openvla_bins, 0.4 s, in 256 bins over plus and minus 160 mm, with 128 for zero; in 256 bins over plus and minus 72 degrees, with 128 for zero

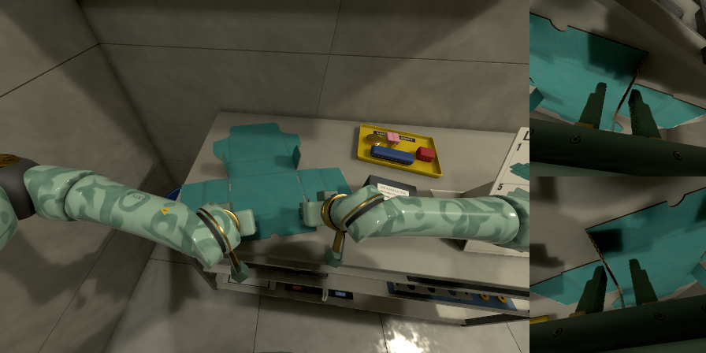R 114 89 521, -20 15 97, -98 2 -21, 30. L -71 110 503, 4 13 99, -98 19 2, 30. Base. Head -2 50. Camera 513, 0 -64 -77

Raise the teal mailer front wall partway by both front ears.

141 140 144 154 135 124 56 115 143 141 150 116 136 56 128 128 128 128 128
